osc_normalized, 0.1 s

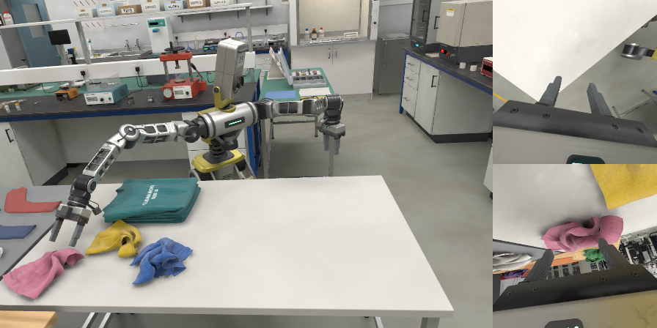R 310 -872 863, 39 -63 -68, 85 52 0, 85. L 574 178 953, 0 -1 -100, -99 10 0, 50. Base. Camera 1534 -889 1571, -76 50 -42, 58 81 -8

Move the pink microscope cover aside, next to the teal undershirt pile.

[0.017, -0.019, -0.030, 0.001, -0.006, -0.015, -0.64, 0.000, 0.000, 0.000, 0.000, 0.000, 0.000, 0.10, 0.000, 0.000, 0.000]
